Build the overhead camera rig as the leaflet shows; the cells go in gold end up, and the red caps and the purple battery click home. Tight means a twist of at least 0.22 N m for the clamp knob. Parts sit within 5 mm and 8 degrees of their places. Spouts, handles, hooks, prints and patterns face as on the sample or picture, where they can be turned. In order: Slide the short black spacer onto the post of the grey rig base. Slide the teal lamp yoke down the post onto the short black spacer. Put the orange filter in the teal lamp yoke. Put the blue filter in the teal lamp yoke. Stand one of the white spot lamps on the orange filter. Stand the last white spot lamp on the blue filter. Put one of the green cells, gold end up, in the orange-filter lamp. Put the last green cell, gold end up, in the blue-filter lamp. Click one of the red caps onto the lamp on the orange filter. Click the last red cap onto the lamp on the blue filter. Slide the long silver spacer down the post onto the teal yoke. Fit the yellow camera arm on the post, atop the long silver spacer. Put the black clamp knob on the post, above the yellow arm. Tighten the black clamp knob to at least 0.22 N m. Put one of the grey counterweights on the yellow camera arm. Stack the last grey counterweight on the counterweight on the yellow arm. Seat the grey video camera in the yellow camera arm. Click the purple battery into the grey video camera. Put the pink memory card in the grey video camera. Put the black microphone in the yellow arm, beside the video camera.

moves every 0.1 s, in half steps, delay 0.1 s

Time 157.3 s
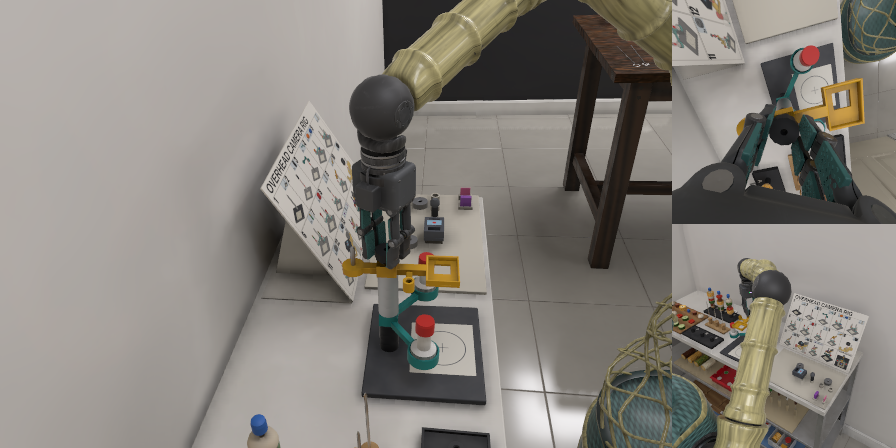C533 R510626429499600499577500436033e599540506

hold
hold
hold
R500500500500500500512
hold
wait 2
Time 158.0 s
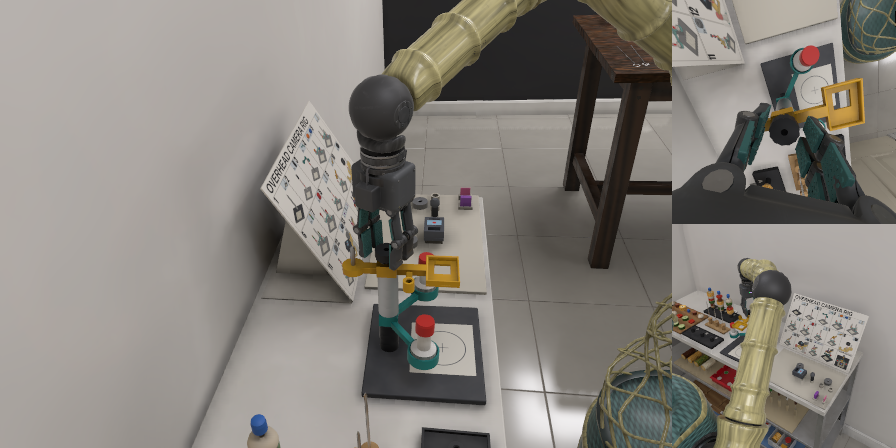C533 R510626429499600499576500436045e599541506

R500500500500498500500
R500500500502466501500
R500500500503424500500
R502502501501400498500
R500502500500394500500
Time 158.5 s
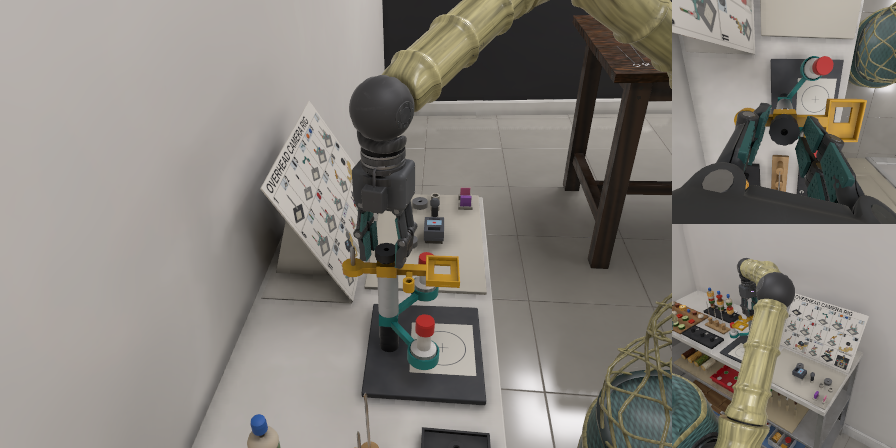C533 R511626429500600500597500477045e595544510

R500500500500394500500
R501500498500392500500
R500500500500392500500
R500502500500394500500
R500500500500394500500
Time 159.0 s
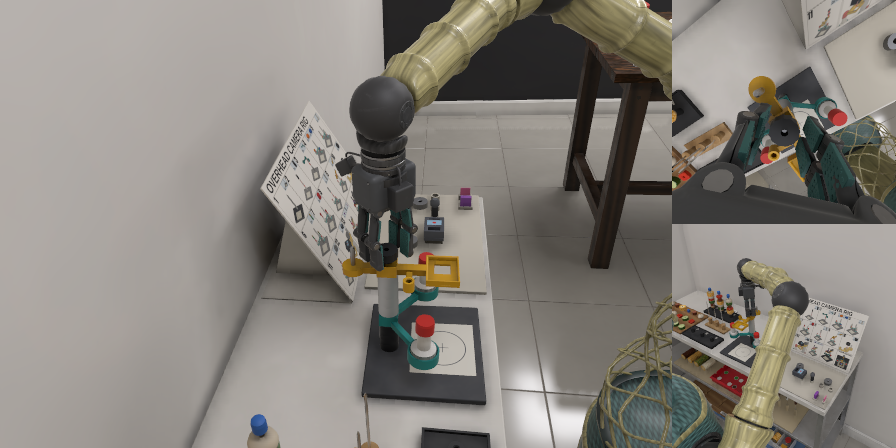C533 R510626429499600499572501569045e589553518

R500500500501392498500
R501500498501392498500e484530515
R501500498500394500500
R501500498500394500500
R502500501500394500500
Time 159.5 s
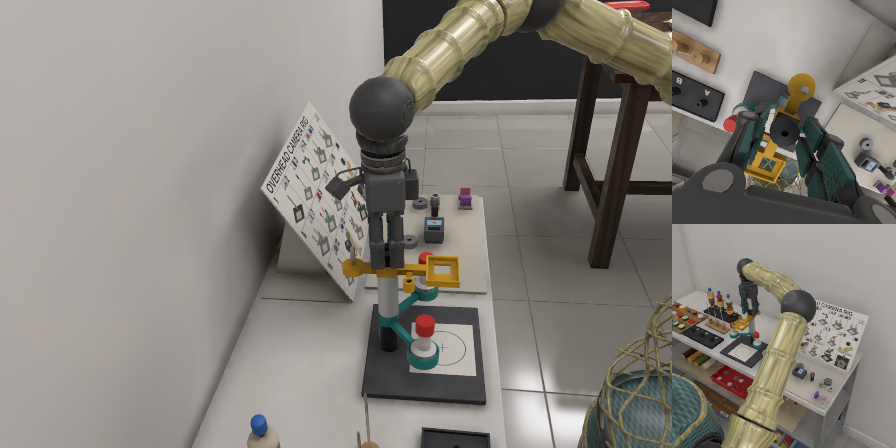C533 R511626429499600500482500598045e584561523

R500502500500394500500
R500500500501392498500
R500500500501392498500
R500500500500394500500
R501502498500394500500
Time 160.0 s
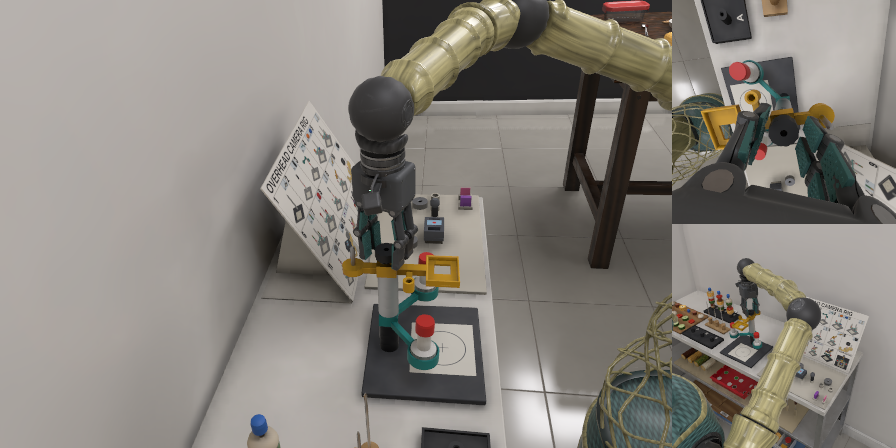C533 R510626429499600499408500538045e581569527

R500500500500392500500
R500500500500392500500
R500500500500394500500
R503502500501394498500
R501500498501392498500
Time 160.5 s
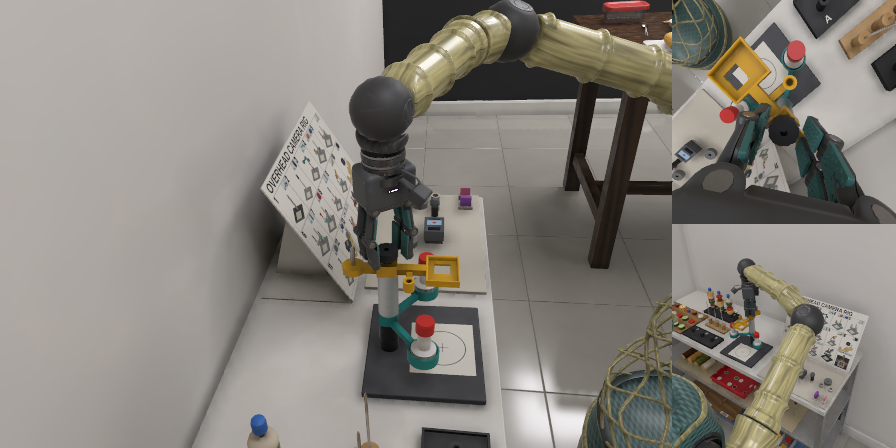C533 R510626429500600499418499443045e578576528

R501500498500392500500
R500500500500394500500
R500500500500394500500
R501500498502392501500
R501500498500392500500
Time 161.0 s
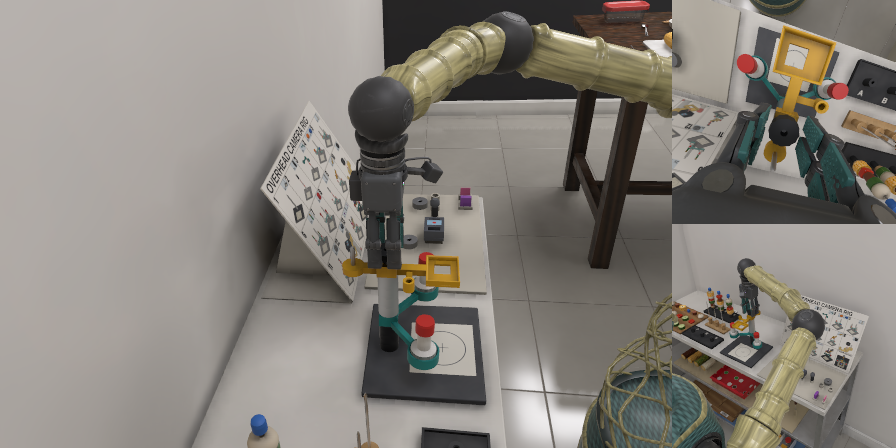C533 R510626429499600499503499400045e576582529

R500500500500394500500
R500500500500418500500
R500500500502452501500
R501500498500474500500
R501500498500480500500
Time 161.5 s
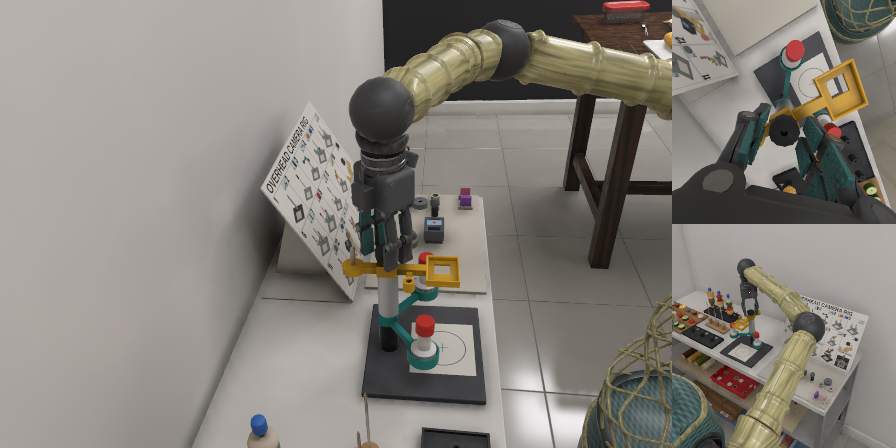C533 R510626429499600499562500421045e575584529

R500500500500480500500
R500498500500480500500
R501498498500480500500
R500500500500478500500
R502500497500478500500e494522498
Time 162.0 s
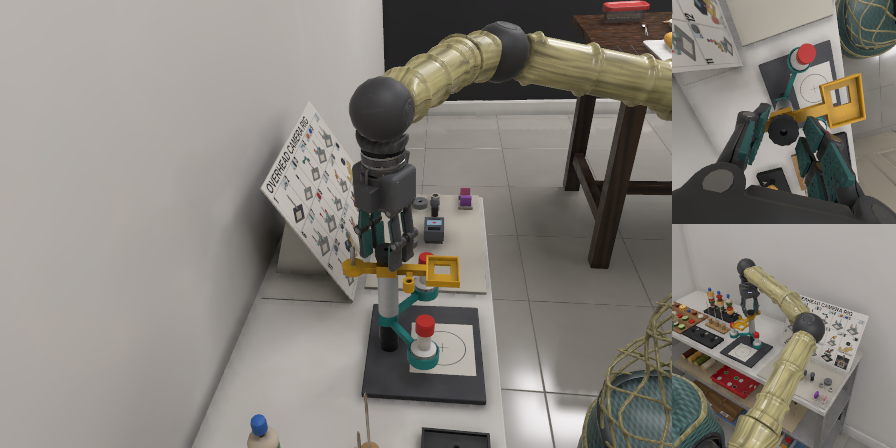C533 R510626429499600499576500435045e575585529

R502500497500480500500e480576490
R500502500501486498500e482592491
hold
hold
hold
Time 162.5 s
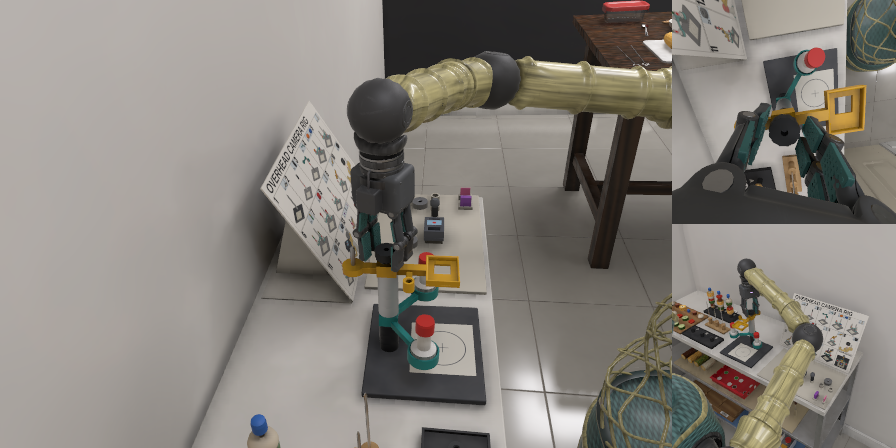C533 R510626429500600499582500443045e572598528

R500500500500500500480
hold
hold
hold
hold
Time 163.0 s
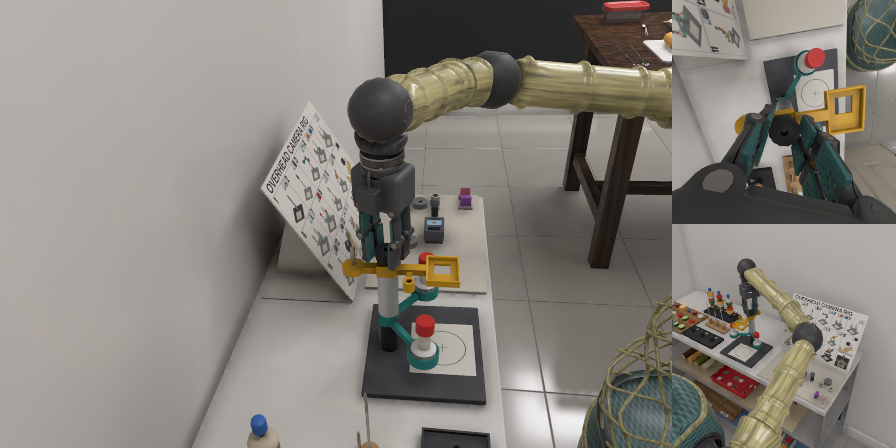C533 R510626429500600499582500443034e572598528

R503498500500528500500e505470504
R503498500502570501500e517420508
R503498500502598501500e522410507
R503498500500604500500
R503498500500604500500
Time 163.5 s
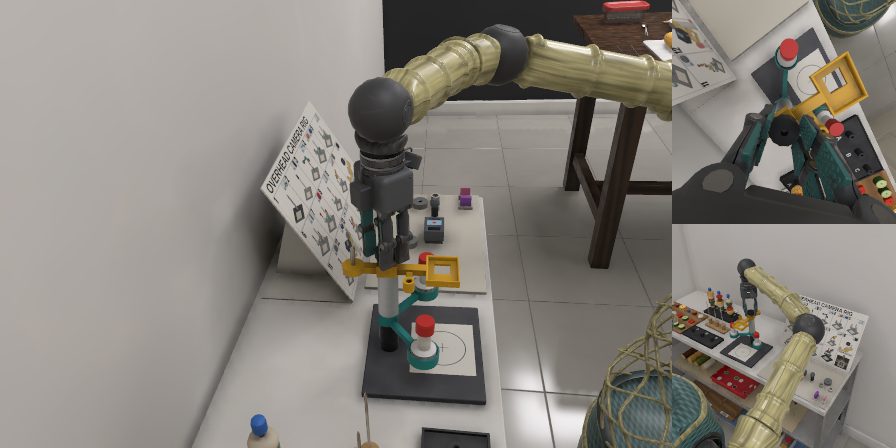C533 R510626429500600499534499406034e575585529

R503498500500606500500
R503498500500608500500
R502498497500608500500
R502498497500608500500
R502498497500608500500
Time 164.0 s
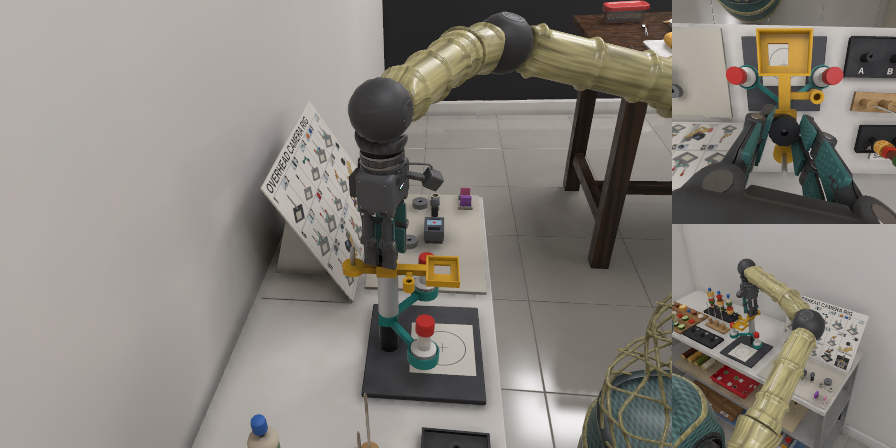C533 R510626429500600499440499420034e577580529

R502498497500608500500
R502498497500608500500
R501498496500608500500
R500498497500608500500
R500498497500608500500
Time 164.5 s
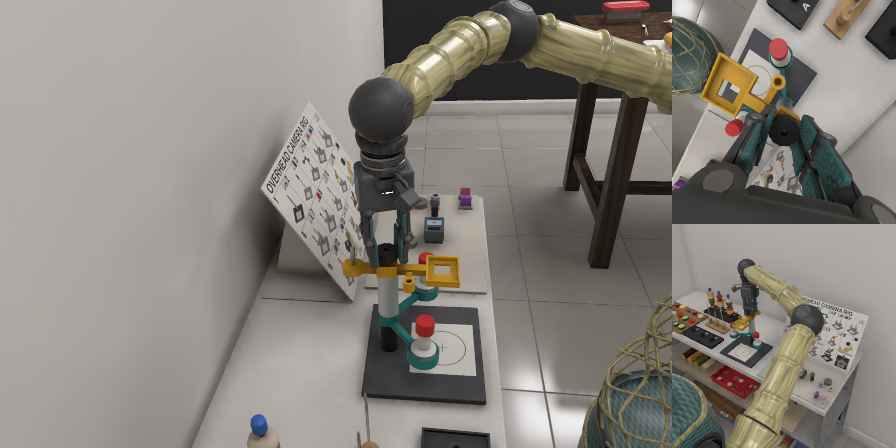C533 R511627429500600499400500507034e579574528

R500498497500608500500
R500498497499608502500
R500498497499608502500
R498498496500608500500
R497498498500608500500e516464485
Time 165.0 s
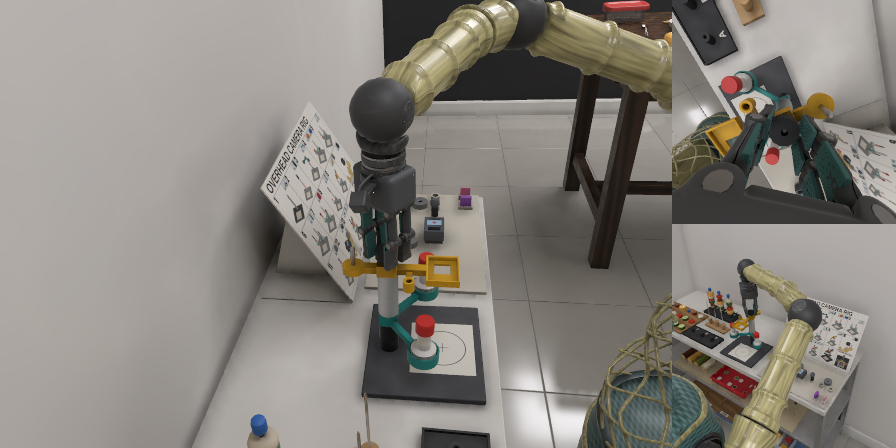C533 R511627429500600499451501587034e582567526

R498498499500610503500
R498498499500608503500
R498498499499606502500e510478490
R498498499502600501500
R497498500502596501500
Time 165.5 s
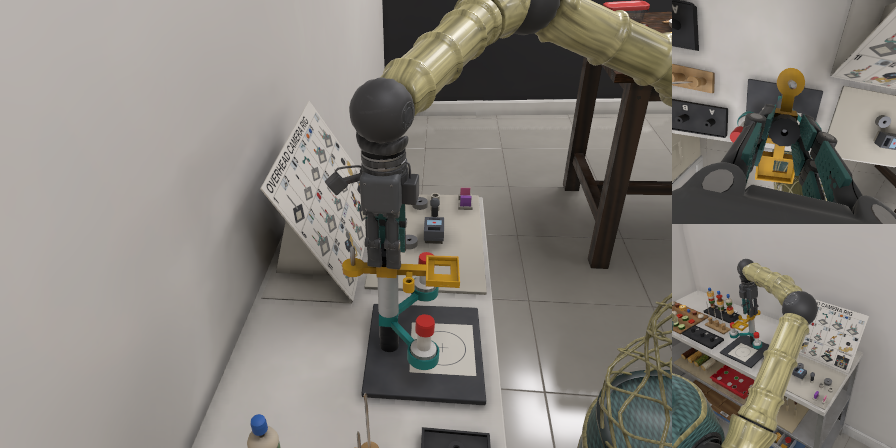C533 R511627429500600499545500589034e585560522

R497498500499600502500
R499496502502604501500
R499496502502608501500
R499496502502608501500
R499496502502608501500
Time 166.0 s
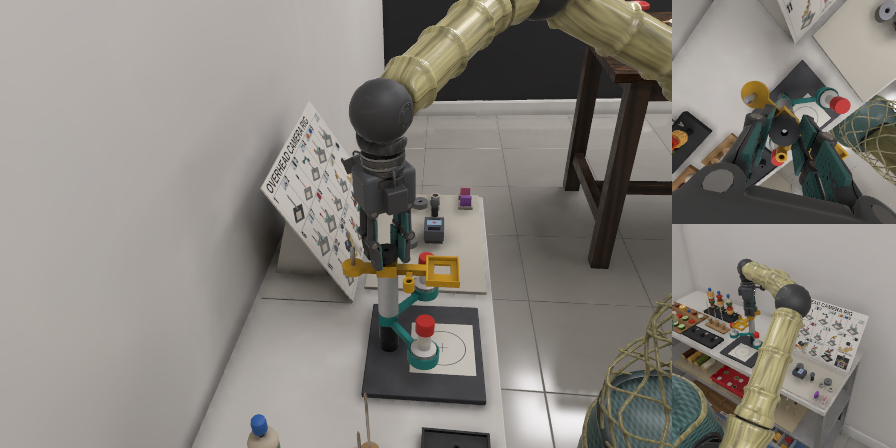C533 R511627428500600499599500514034e590552518

R499496502502600501500
R500496503502578501500
R500496503502556501500
R502496501502548501500
R502498501502546501500e533462453
